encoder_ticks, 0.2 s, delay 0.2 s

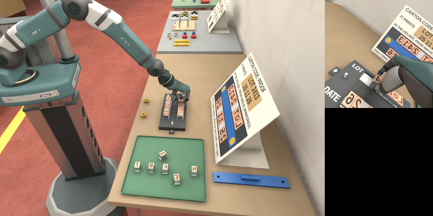R joints -85 58 85 1 13, 100 667 50, -13 2 -99, 27 96 -2, 10, tips 15 30 125, 15 66 126, 6 44 70. Torso joints 765. Base. Camera 885 461 671, -77 11 -63, 18 98 -5
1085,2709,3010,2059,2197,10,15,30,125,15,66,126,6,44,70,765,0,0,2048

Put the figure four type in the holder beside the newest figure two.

1088,2727,2993,2066,2193,0,15,34,124,16,63,125,6,44,70,765,0,0,2048
